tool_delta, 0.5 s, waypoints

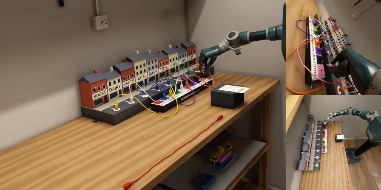R 284 454 1706, -42 89 18, -88 -35 -32, 1, tips 16 36 125, 16 58 126, 7 45 63, -10 43 57, -22 41 51. Base. Camera 550, -3 32 95, 100 8 0

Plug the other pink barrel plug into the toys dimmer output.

R505497501494476462499t500509497i502491497m500500500r500500500l501500500 B500500500
